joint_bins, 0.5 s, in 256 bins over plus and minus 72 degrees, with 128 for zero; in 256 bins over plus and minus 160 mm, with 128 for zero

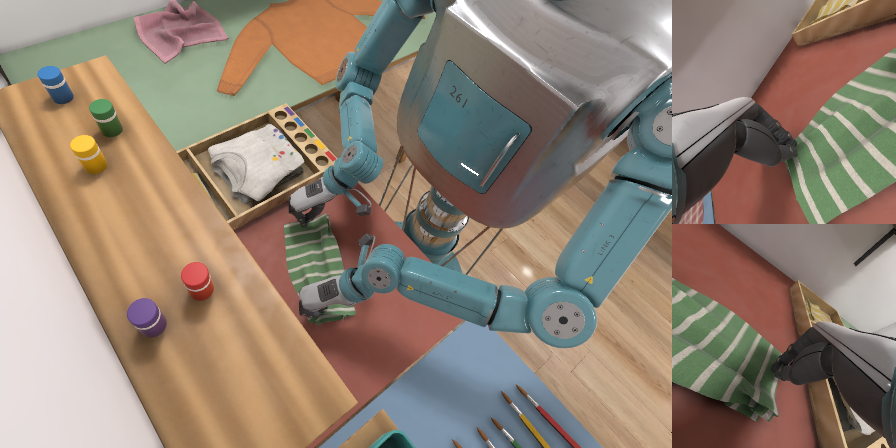R joints 13 20 -50 109 -19 -93 80, 385 -143 26, 1 0 -100, 86 -50 1, 0, tips 13 46 123, 22 48 125, 2 47 124. L joints 47 23 -75 86 19 -53 48, 494 45 27, 1 0 -100, -91 41 -1, 0, tips 15 -38 125, 22 -49 125, 6 -46 125. Torso joints 352. Base. Camera 715 248 866, -39 -35 -85, -79 61 11

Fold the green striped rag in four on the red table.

128 128 128 130 128 126 127 0 125 104 140 130 145 136 127 136 133 129 129 129 130 129 127 128 0 128 128 128 128 128 128 128 128 128 128 128 128 128
